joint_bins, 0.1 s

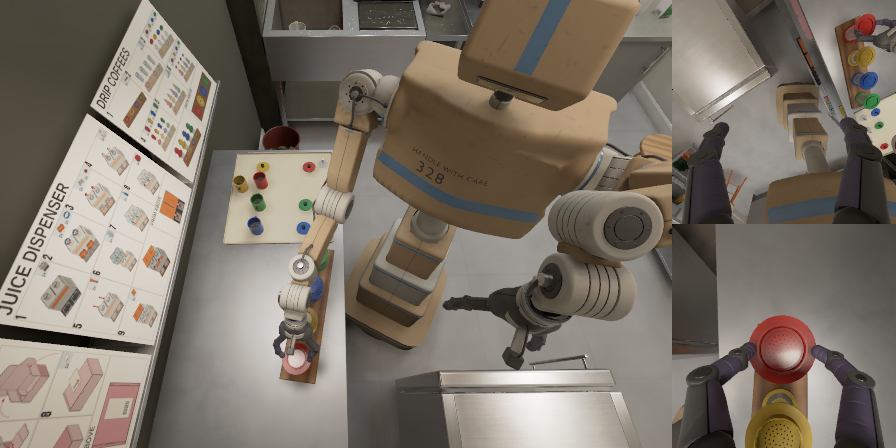R joints 32 -3 -1 55 -12 -57 84, 577 -191 141, 47 17 -86, 35 -94 0, 64, tips 0 -40 146, 0 40 147. L joints 144 6 -121 86 -73 55 -108, 384 144 559, 0 0 -100, 0 -100 0, 126, tips 0 75 146, 0 -74 147. Torso joints 707. Base. Camera 601 -48 1134, -41 -22 -89, -47 88 0

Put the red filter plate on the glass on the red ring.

129 128 128 124 129 131 127 99 128 128 128 128 128 128 128 128 128 128 128 128 128 255 128 128 128 128 128 128 128 128 128 128
